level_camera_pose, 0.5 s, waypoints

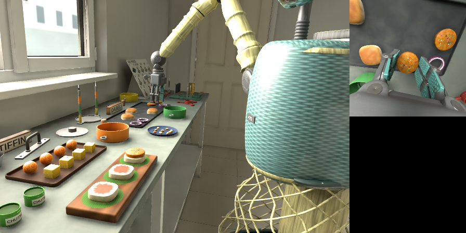R -89 269 1455, 0 100 0, 37 0 93, 51. Camera 331, 1 24 97, 100 -5 0
R478567614500600500537500593051

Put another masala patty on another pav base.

R477557588500600500537500593049
